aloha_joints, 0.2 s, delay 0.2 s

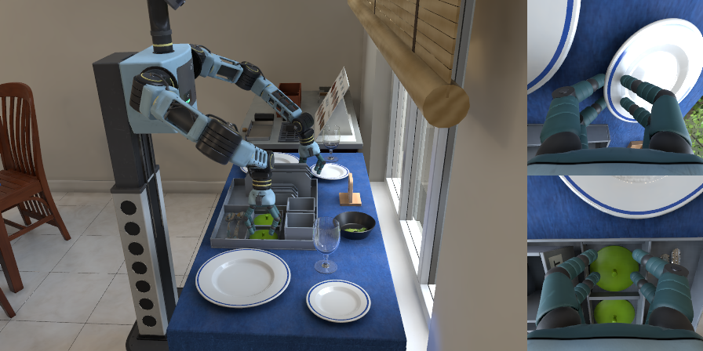R joints 72 38 -115 106 -119 75 80, 359 -186 811, -1 -24 -97, -100 0 1, 45, tips 19 -31 132, 19 31 131, -19 31 131, -19 -31 131. L joints 60 48 -96 75 -115 51 54, 523 317 786, 20 6 -98, 95 25 20, 16, tips 18 14 128, 19 -18 131, -19 -16 131, -19 15 128. Torso joints 781. Base. Camera 522 -1453 1591, -11 90 -42, 99 10 -4
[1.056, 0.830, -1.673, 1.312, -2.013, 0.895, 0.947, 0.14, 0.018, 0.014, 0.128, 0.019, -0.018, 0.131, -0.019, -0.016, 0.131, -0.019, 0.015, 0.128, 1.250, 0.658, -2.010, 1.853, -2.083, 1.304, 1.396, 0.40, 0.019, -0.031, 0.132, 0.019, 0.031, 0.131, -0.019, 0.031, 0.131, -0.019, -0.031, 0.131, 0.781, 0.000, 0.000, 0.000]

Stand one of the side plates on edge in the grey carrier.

[1.133, 0.898, -1.641, 1.418, -1.955, 1.015, 0.917, 0.01, 0.018, -0.002, 0.122, 0.019, 0.014, 0.113, -0.019, 0.015, 0.112, -0.019, -0.011, 0.115, 1.312, 1.010, -2.007, 2.023, -2.129, 1.246, 1.408, 0.40, 0.019, -0.030, 0.132, 0.019, 0.030, 0.131, -0.019, 0.030, 0.131, -0.019, -0.030, 0.131, 0.781, 0.000, 0.000, 0.000]
